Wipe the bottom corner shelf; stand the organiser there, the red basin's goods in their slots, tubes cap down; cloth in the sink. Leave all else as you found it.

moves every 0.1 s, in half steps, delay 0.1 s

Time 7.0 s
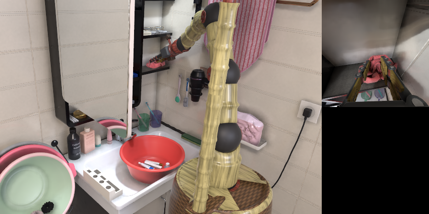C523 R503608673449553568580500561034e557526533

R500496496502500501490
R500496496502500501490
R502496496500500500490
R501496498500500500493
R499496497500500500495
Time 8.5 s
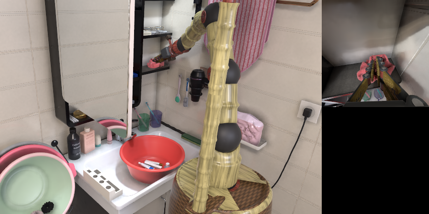C523 R505609674449551569581500559005e557526532

R562504499512520507500
R555504500511518506500
R539506498506512506500
R512506507504508502500
R484504521502504501500
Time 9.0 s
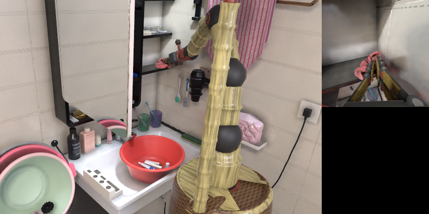C523 R518610674457542580588500548005e561527529

R465506531
R455506537
R460506533
R471504521
R480504494500496500500
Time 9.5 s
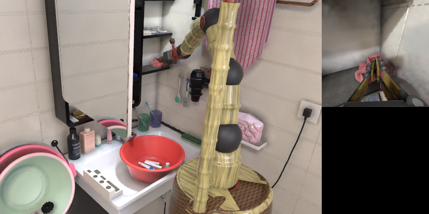C523 R510611683458542581588499547005e557531535

R482504461498488499500
R476504435497480501500
R467504421497476501500
R457504418496472498500
R446504423496468498500
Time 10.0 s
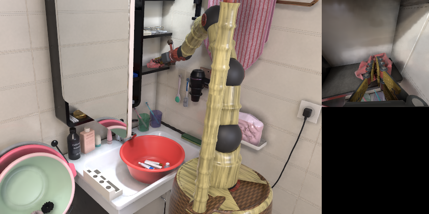C523 R503611671447541574581499559005e557528531

R444504427496466500500
R447506426497466501500
R456506422499466502500
R472506417498468499500
R486506424498474499500
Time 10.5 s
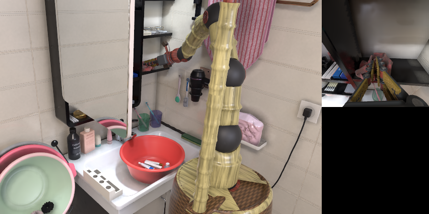C523 R490610652428541556561499579005e558525526

R493506444497482501500
R489504474496488500500
R475504505
R461504527
R453504536
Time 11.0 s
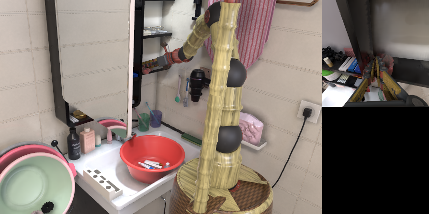C523 R486610646423542548552500585004e558525525

R459506530
R472506519
R491504500
R514504478
R533504463
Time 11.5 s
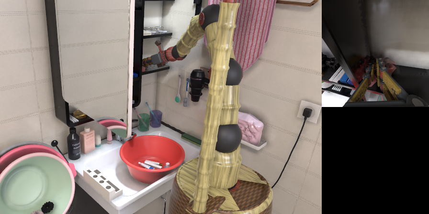C523 R479610652423542548552500585004e555528531

R545504454
R541504458
R526504469
R523504492499504497500
R528504520497514496500
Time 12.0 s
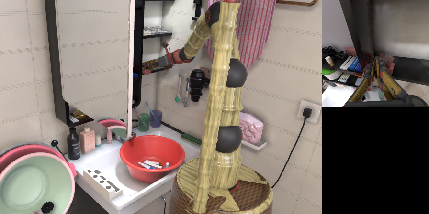C523 R489610643423541548553499585004e559524524

R540506540496524498500
R549504553498530499500
R554504556499532497500
R556504557499532497500
R556504557500530500500
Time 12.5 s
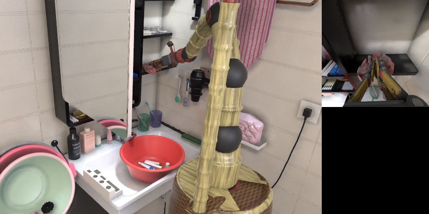C523 R500610656436542564571500571004e560524523

R556504557500528500500
R555504554498528499500
R554504552498528499500
R545504542500522500500
R532506529500516500500
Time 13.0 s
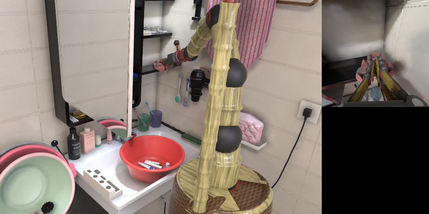C523 R515611671453542578586500552004e561527527

R511504522500510500500
R484504526
R464504533
R455504537
R461506531
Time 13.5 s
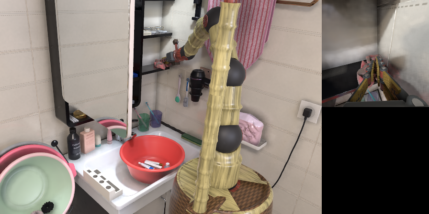C523 R513611679457542580588500547004e559530532

R474504520
R476504498498496499500
R468504474498488499500
R456504451498482499500
R447504438498476499500
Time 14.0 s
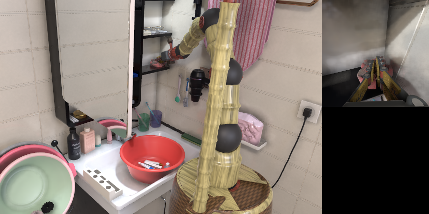C523 R505611681454542578586499551005e556531536

R443504433497472501500
R443504433497472501500
R444504436498470499500
R444506436496468498500
R443506438496466500500
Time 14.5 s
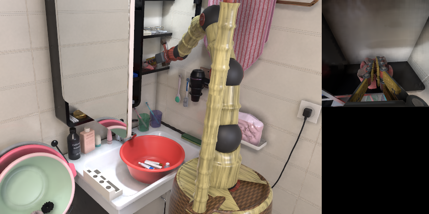C523 R490611665437542565571498570004e556528531

R442506439497466501500
R451506447499470502500
R464506461499478502500
R497506462
R541506449
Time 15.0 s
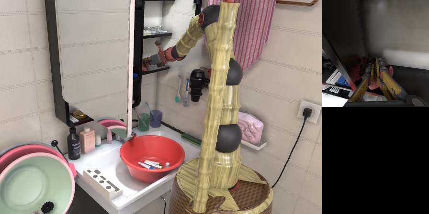C523 R479611653423541549553499585004e555528531

R553506447496500498500
R533506468
hold
hold
hold
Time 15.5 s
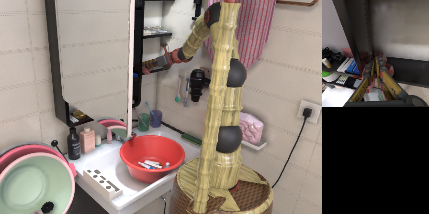C523 R487610646423541549553500585004e558525525

R498506495
hold
hold
R512494502497504496500
R526482507496510495500
R542470498493516492500
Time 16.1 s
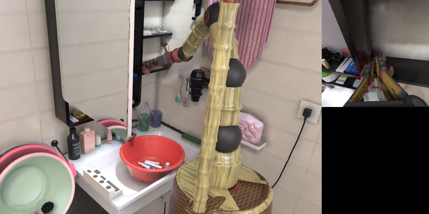C523 R488610647425543550555500583004e558525524

R552462478492520489500
R555466443490518488500
R552476419489516487500
R547484416489514487500
R539488428490512488500
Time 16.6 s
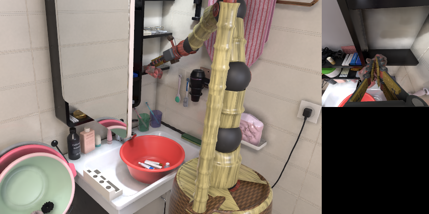C523 R502603635438554557568500573004e563517506

R526492451493508492500
R515496472496506495500
R507498488
R503498495498500499500
hold
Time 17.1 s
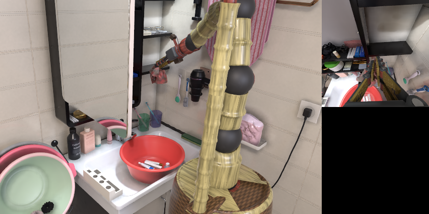C523 R507602626444559558573500569004e565514493

R502496496
hold
hold
hold
hold
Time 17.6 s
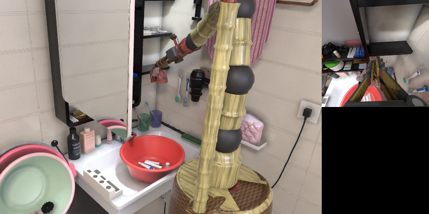C523 R507602626444559558572500569004e565514493

hold
hold
hold
hold
hold
